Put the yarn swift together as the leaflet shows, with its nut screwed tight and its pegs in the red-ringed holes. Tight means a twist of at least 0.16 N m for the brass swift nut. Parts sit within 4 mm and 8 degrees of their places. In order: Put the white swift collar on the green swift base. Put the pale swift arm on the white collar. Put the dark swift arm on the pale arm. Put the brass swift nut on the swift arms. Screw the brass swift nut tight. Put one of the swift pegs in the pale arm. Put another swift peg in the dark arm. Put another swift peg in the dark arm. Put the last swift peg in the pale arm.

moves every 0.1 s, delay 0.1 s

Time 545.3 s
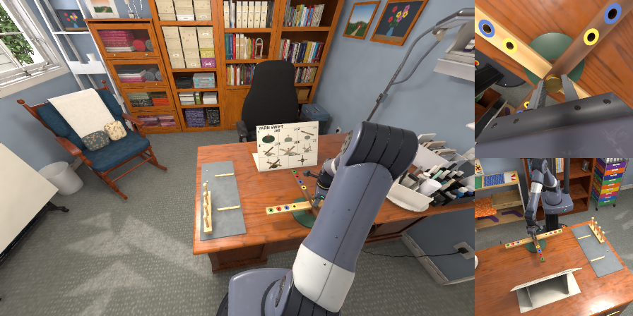C542 R595671355500600498550502587033e566548308

R498499499501556500500
R498499499501556500500
R498499500501556500500
R499499500501556500500
R499499500500543500500
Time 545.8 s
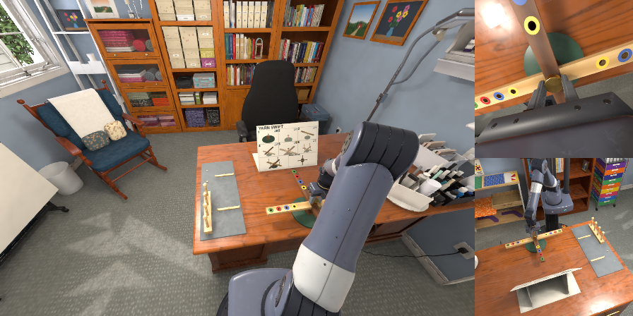C542 R595671355499600499600501500033e566548308

R499499500500520500500
hold
hold
R499499500500500500510
R499499500500500500509
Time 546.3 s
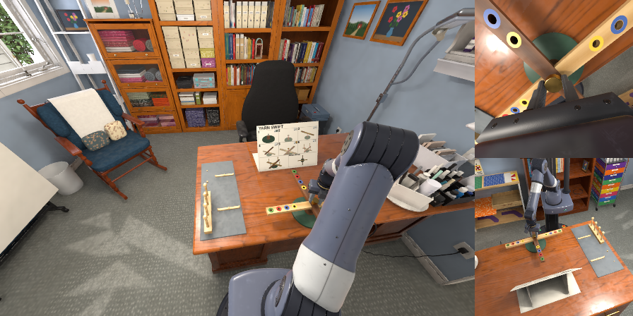C542 R595671355499600499596500472033e566548308

hold
hold
R500500499501496500500
R500500499501477500500
R500499499500456500500
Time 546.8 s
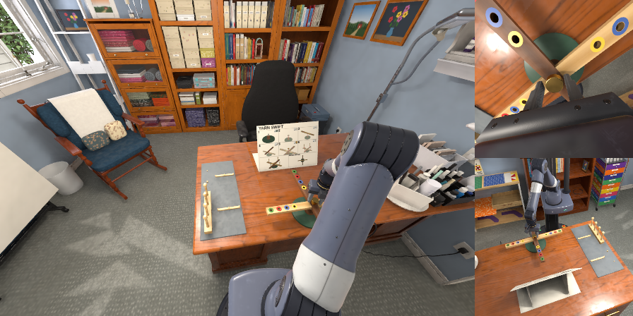C542 R595671355499600499598500478042e566548308

R500499499500447499500
R500500499500445499500
R500500500500444500500
R500499500500444500500
R500499499500444500500
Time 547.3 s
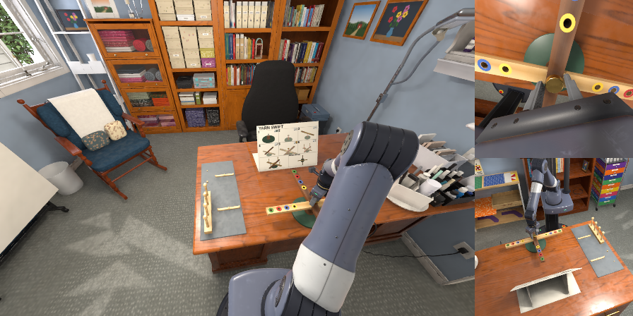C542 R595671355500600499571501571042e566548308

R499499499500445500500
R500500499500444500500
R500500500500444500500
R500500499500445500500
R500499499500444500500
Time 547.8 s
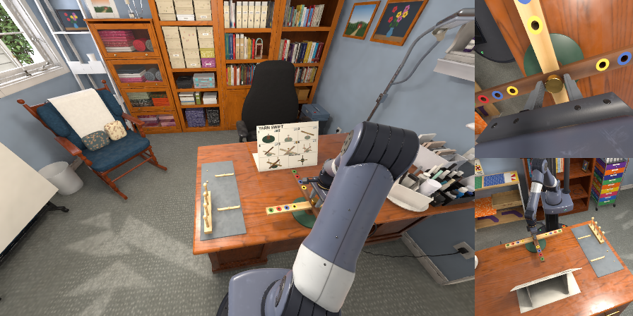C542 R595671355500600499475501597042e566548308

R500499499500444500500
R500499500500445500500
R500500500500445500500
R500500499500445500500
R500499499500445500500
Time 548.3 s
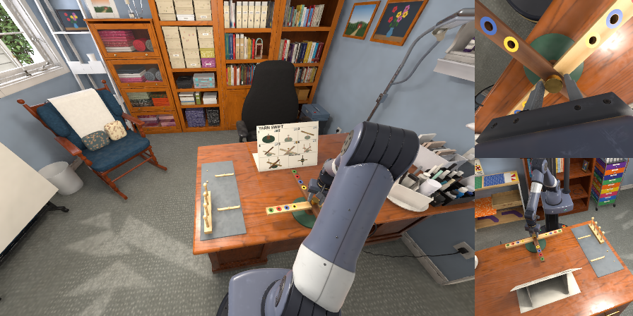C542 R595671355499600499404500526042e566548308

R500499499500445500500
R500500500500444500500
R499500500501445500500
R499499499501445500500
R500499499500444499500
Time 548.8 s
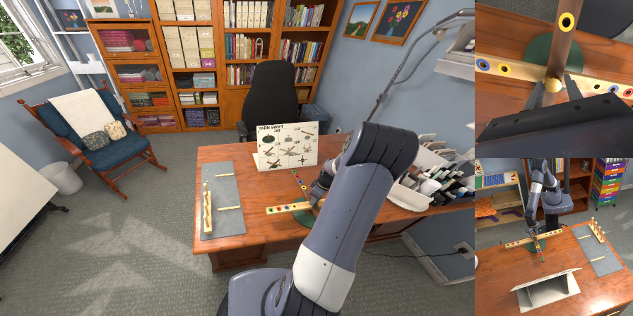C542 R595671355499600499429499430042e567548308

R500500499500445499500
R500500500500449500500
R500499499500468500500
R500499499500488500500
hold
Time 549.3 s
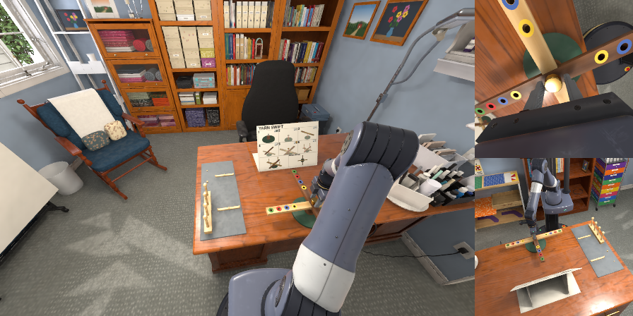C542 R595670355500600499501499400042e566548308

R500500500500500500460
hold
hold
hold
R500499499500504500500
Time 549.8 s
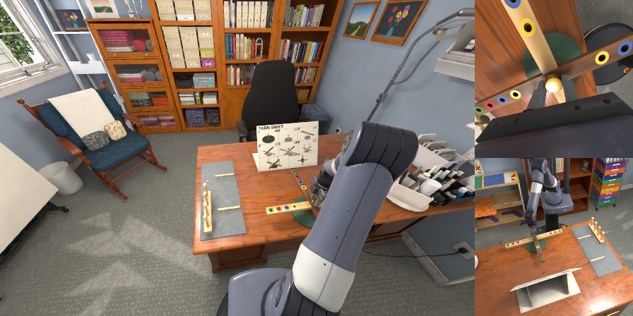C542 R595671355500600499502499400033e566548308

R500499499500522500500
R500499499500541500500
R500499499500550500500
R500499499500551500500
R500499498500551500500
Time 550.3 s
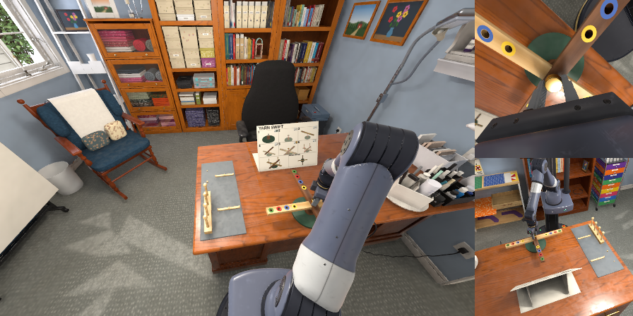C542 R595671355500600499445499417033e566548308

R500499498500551500500
R499499498500552500500
R499499498500552500500
R499499498500552500500
R499499498500551500500
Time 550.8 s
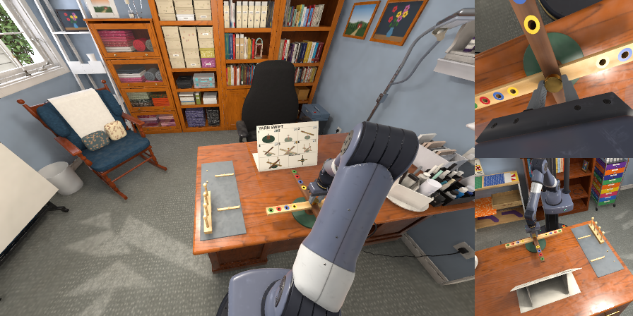C542 R595671355500600499400500499033e566548308

R499499498500551500500
R499499498500551500500
R498499498500551500500
R498499498500552500500
R498499498500552501500
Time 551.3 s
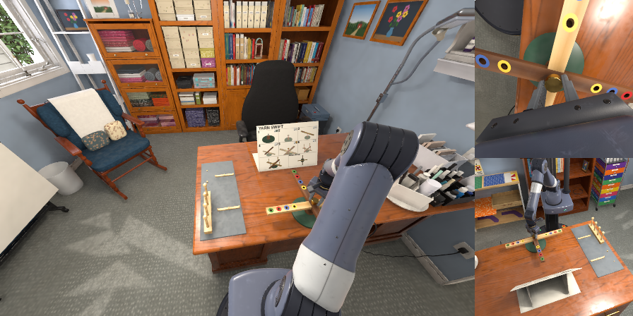C542 R595671355500600499442501582033e566548308

R498499498500551501500
R498499498500551501500
R498499499500551501500
R498499499500552501500
R498499499500551501500
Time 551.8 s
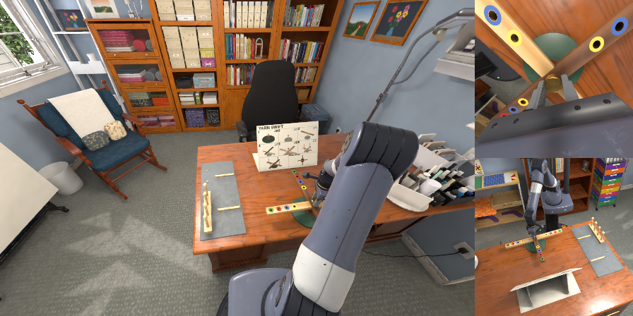C542 R595671355500600499534501594033e566548308

R498499499500552501500
R498499499500550500500
R498499500500540500500
R498499500501528501500
R499499500501515500500
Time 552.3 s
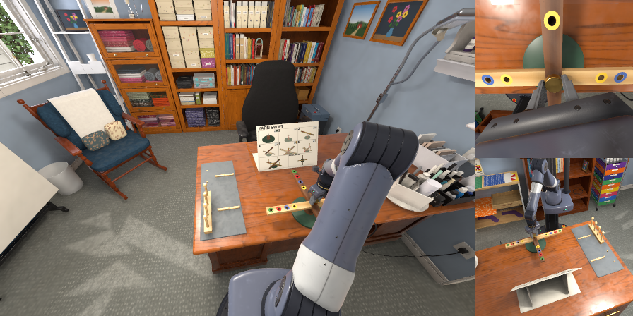C542 R595671355500600499592501539033e566548308

R499499499500508500500
R499499498
hold
R499499498500502500513
hold
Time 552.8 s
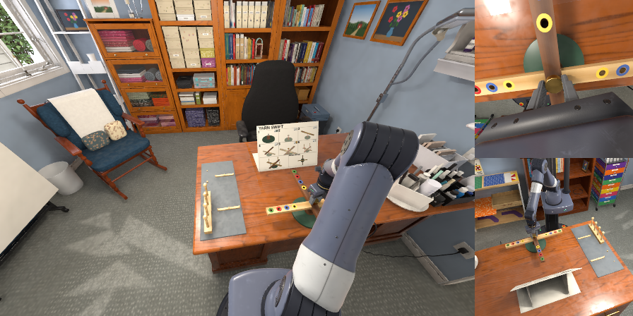C542 R595671355500600499595500531033e566548308

hold
hold
hold
hold
R500488499
R496477498500499501500
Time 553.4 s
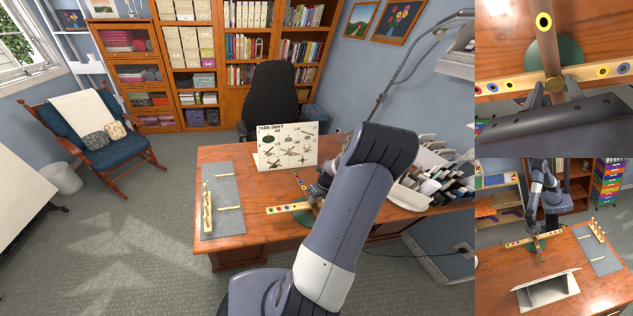C542 R595671355500600499596500529046e566548308

R477475495504497505500
R456480490508495510500
R442488486510493514500
R436496485510492516500
R434500484510491515500
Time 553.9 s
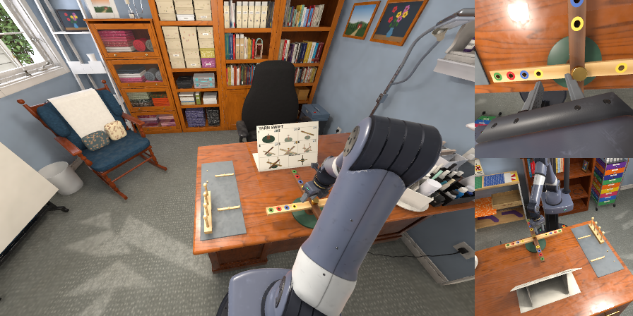C542 R578660352487599508593510536046e559539297

R434500484510491514500
R433500483510491512500
R434500483510491510496
R435500483510490509500
R434501482509488507494
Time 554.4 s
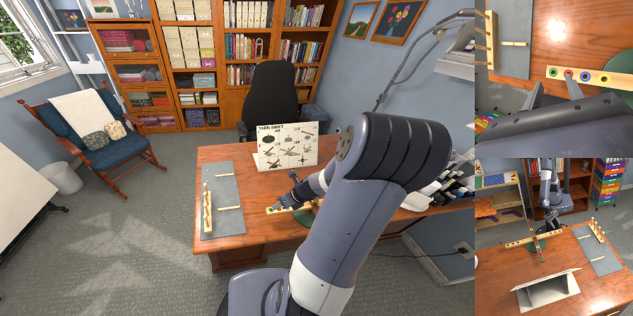C542 R543660344462590522582521553045e550534291

R435501482509486505500
R435501482509484503500
R436503482509483501500
R435505483509482500500
R436509485509481499500
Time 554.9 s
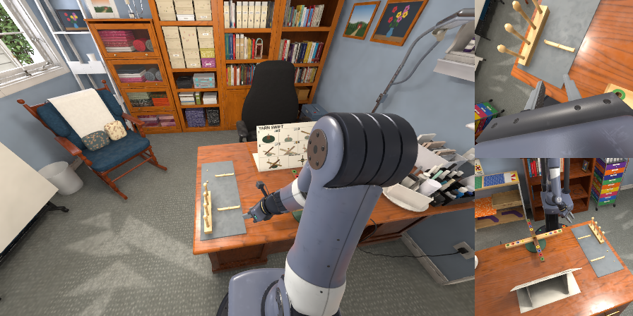C542 R508661335450583524563516576039e537533290

R438514488508481498497
R445518493506484498500
R457520497505488498500
R472517500503492498500
R485512501502496498500
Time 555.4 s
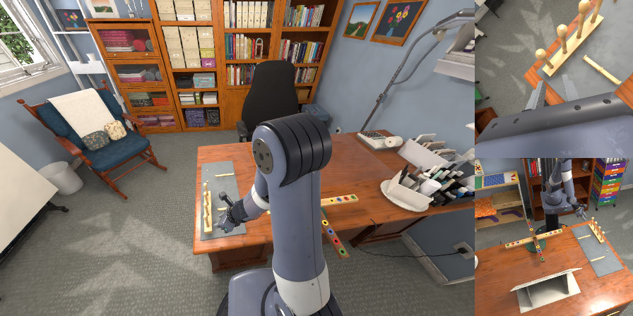C542 R478669330447582520538503592036e519539298

R494506501
hold
hold
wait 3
R502499499
hold
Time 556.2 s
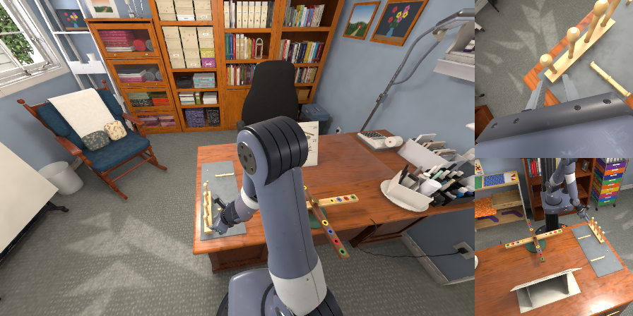C542 R474673331448583519535500594036e514542301

hold
R501500500
hold
R499501501
R491506503
R483511506500500500497
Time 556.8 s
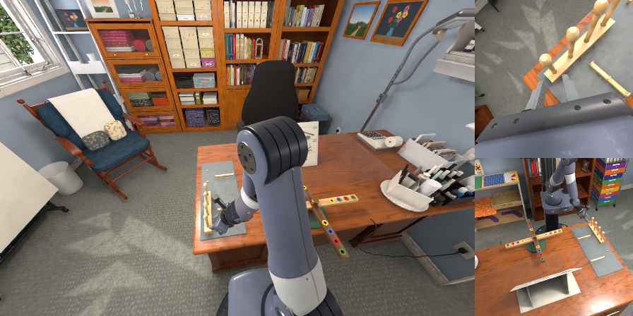C542 R473673331448583519535500594036e514542301

R480511507
R482508507
R488505504
R494502502
hold
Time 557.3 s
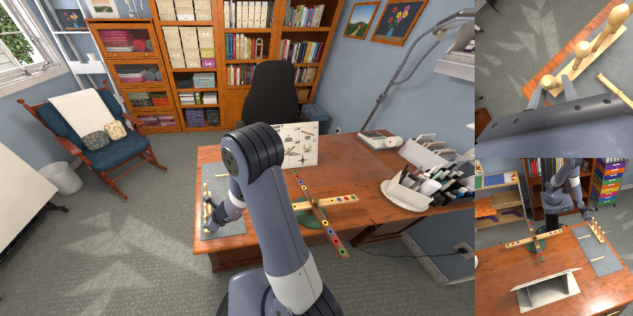C542 R465678334448583519535500594033e507547305

R500499500
R501499500500499501467
hold
R501500500500500500500
hold
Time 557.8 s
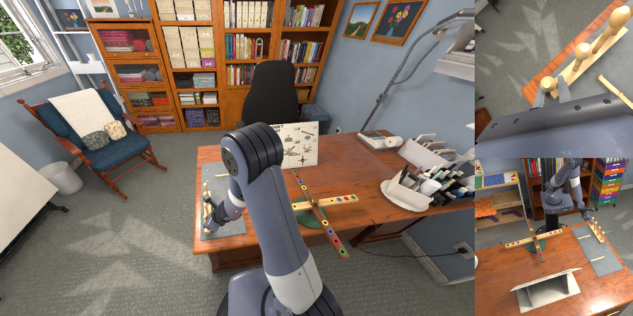C542 R464678334447583519534500594013e507547305

hold
hold
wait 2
R501488499
R501475499
R502459499
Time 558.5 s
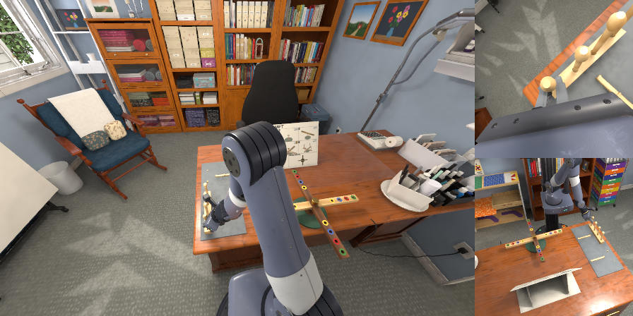C542 R464675334447583519534500594011e508546304

R506448500500501500500
R517443503500504501500
R530447505499508500500
R545462509499512500500
R557478512500515500500
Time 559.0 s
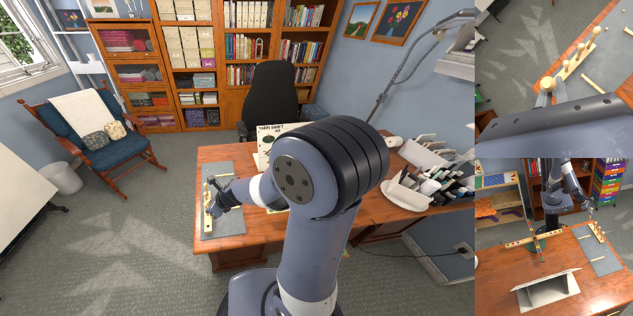C542 R473648336449583523542501591011e525531281

R564491513500518500500
R566499513500520499500
R567502513500521499500
R567503513500521499500
R567502513500522499500
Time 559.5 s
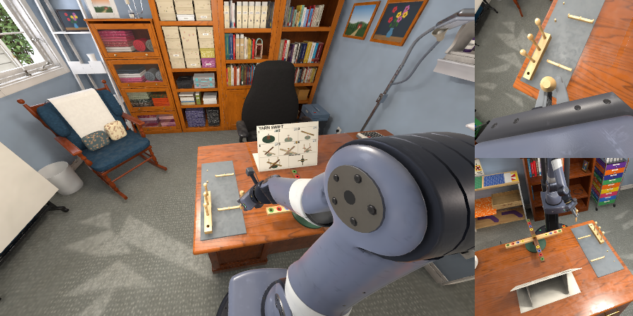C542 R507644343459582539570501571011e536528270

R569502513499523499500
R569502513499522499500
R568503513500521499500
R568503512500521499500
R568502512500521500500
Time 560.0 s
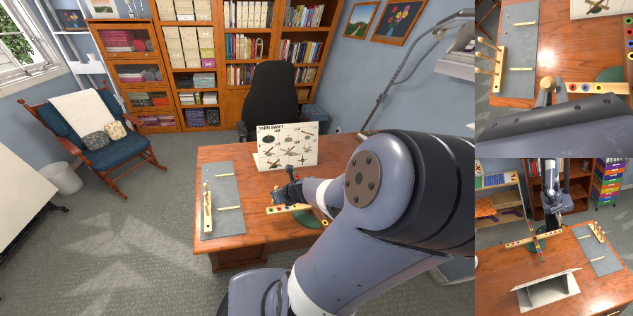C542 R543645349478583552592501538011e541528270

R569501512500520500500
R568501512500519499500
R567502511500518499500
R568503511500517500500
R567504511500515500500
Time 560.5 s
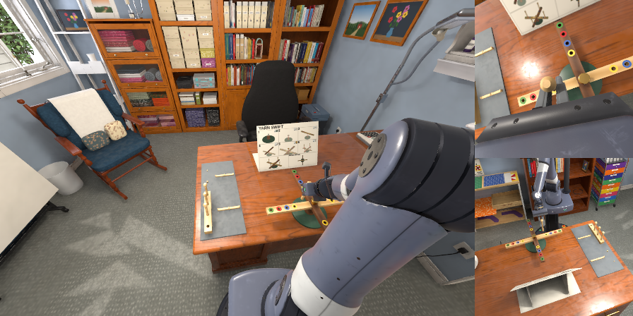C542 R579645355497583556600501504011e550530277

R567505511499514499500
R566506511499513499500
R566508511500512500500
R566511511501511500500
R563514510500510499500
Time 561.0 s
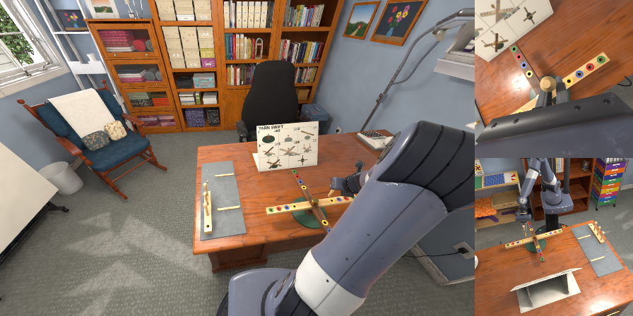C542 R615648361510583555598501481011e565537287

R555517509500508499500
R544518508500506500500
R531515505500504500500
R518510503
R507505501501501499500
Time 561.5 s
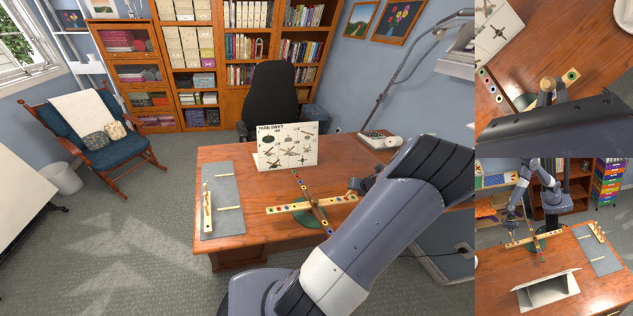C542 R639656365516583553595501470011e581548295

hold
hold
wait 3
R498499500
hold
hold
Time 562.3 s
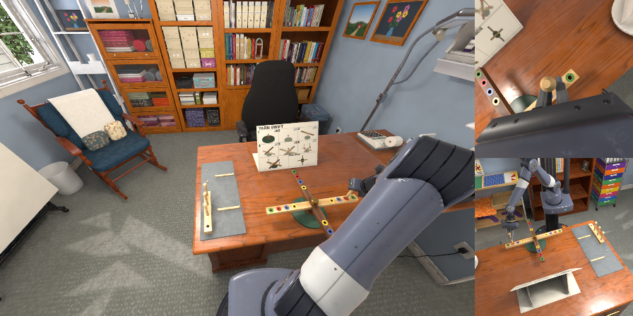C542 R639657365517583553595500469011e582549295

hold
R500503498
R500505498499500500500
R500506498
R500505499
R500506499
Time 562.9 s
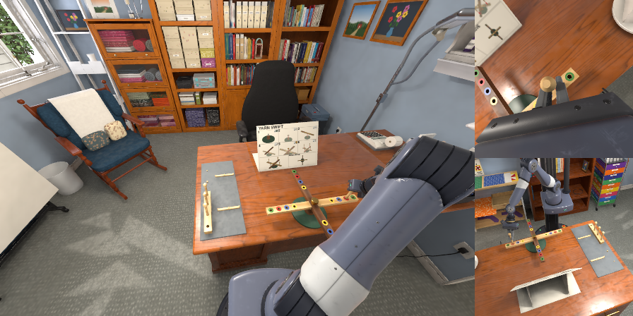C542 R639659365517583552595500469011e583549296

R500506500
R499507500
R499507500
R499504499500500501500
hold
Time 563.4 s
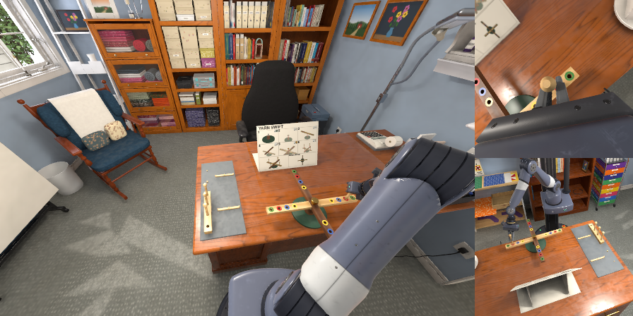C542 R639662365517583553595500469011e585551297

hold
hold
R499500499500500500517
hold
hold
hold
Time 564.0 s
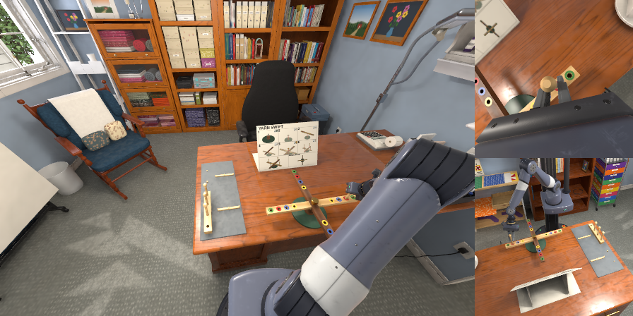C542 R639663364517583553595501469021e585551297

R500499500
hold
hold
hold
R496497489
R491494478
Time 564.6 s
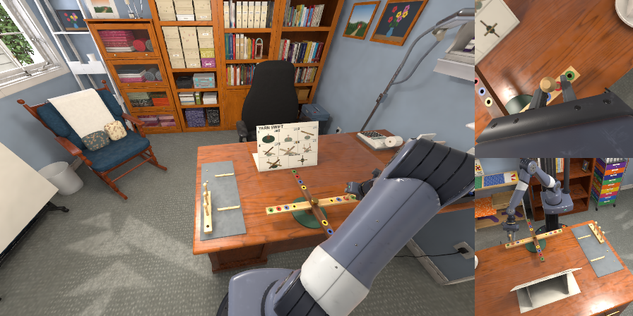C542 R639663364517583553595501469028e585551297

R478491470500499500500
R464492470500498500500
R448495478500494500500
R438499489500490500500
R432502495499488500500
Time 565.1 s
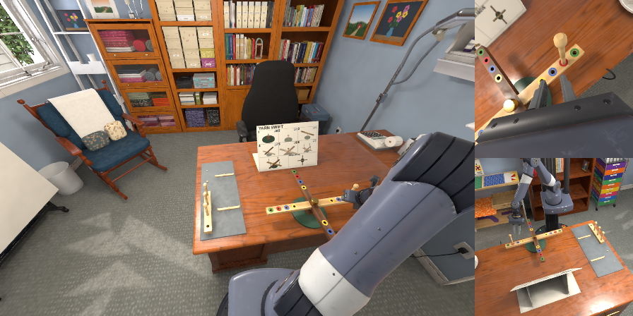C542 R624659352515583554596501473028e576542289

R431502496499487500500
R432501496500486501500
R433501496500485501500
R431501496500484500500
R432501496500482500503
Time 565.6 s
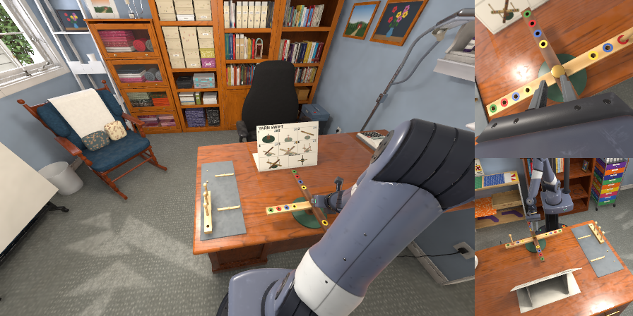C542 R588660350501584555600500497028e562536287

R431501495499481501500
R432501495499480501500
R430502495500479501500
R431501495500478501503
R431501495500477501500
